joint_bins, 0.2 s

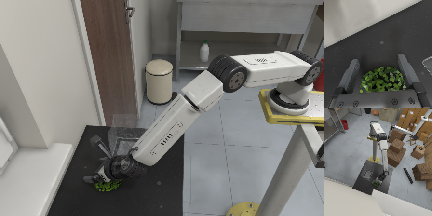R joints -33 71 61 -79 43 -64, 740 256 36, 75 -31 -59, -39 -92 0, 68. Camera 486 726 712, 7 -76 -65, -100 -8 -1

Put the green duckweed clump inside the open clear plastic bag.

128 130 127 127 128 129 255
